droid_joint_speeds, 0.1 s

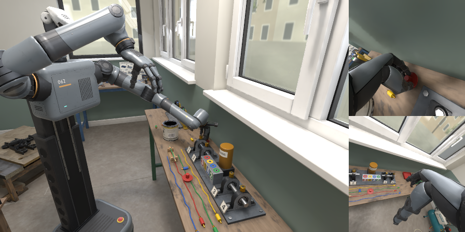R joints 95 55 -55 96 -106 94 -121, 543 -29 480, 0 0 -100, 100 0 0, 96, tips 17 -13 122, 29 106 123, 6 107 125, -18 107 121. L joints 43 42 -52 51 32 -86 118, 623 480 32, 0 -1 -100, 14 -99 1, 18, tips 17 -29 124, 25 -65 125, 6 -62 125, -13 -40 67. Torso joints 723. Base. Camera 953 -610 651, -42 83 -38, 89 45 -1

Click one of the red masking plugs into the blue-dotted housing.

[0.00, 0.00, 0.00, 0.00, 0.00, 0.00, 0.00, 0.00, 0.000, 0.000, 0.000, 0.000, 0.000, 0.000, 0.000, 0.000, 0.000, 0.000, 0.000, 0.000, 0.00, 0.00, 0.00, 0.00, 0.00, 0.00, 0.00, 0.91, 0.000, -0.011, 0.000, -0.002, 0.016, 0.000, 0.000, 0.019, 0.000, 0.000, 0.000, 0.000, 0.000, 0.000, 0.000, 0.00]
